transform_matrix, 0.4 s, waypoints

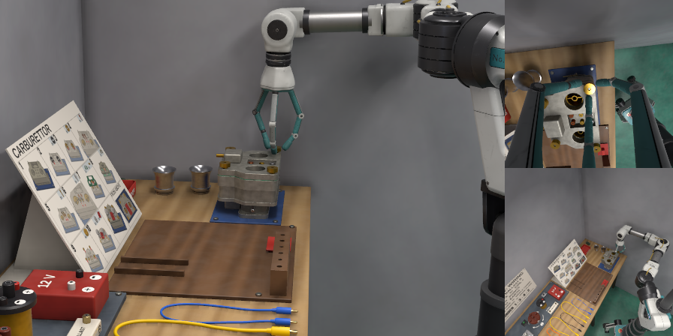R 77 -721 122, -3 -4 -100, -35 94 -3, 33, tips 0 -23 199, 20 11 199, -20 12 199. Base. Camera 1109 966 644, -48 -83 -28, -87 49 2
matrix: -0.938 -0.346 -0.027 0.077 -0.344 0.938 -0.041 -0.721 0.040 -0.029 -0.999 0.122; gripper: 0.033; thumb: 0.000 -0.023 0.199; index: 0.020 0.011 0.199; middle: -0.020 0.012 0.199
base: 0.000 0.000 0.000

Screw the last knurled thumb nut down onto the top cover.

matrix: -0.821 -0.571 -0.029 0.077 -0.569 0.821 -0.042 -0.721 0.048 -0.018 -0.999 0.119; gripper: 0.025; thumb: 0.000 -0.019 0.199; index: 0.017 0.009 0.199; middle: -0.016 0.010 0.199
